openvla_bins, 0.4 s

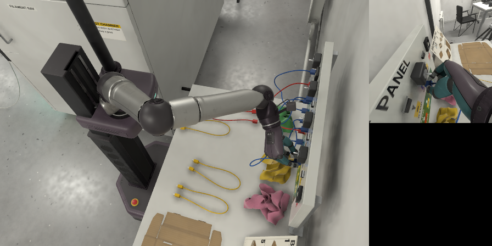R 362 120 1000, 77 52 37, -42 85 -32, 3, tips 10 35 124, 16 62 126, 7 46 62, -10 43 56, -22 42 51. Base. Camera 1276, -14 -50 -85

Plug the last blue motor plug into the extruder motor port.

132 128 128 129 131 133 0 128 128 128 128 128 128 128 128 128 128 128 128 128 128 128 128 128 128
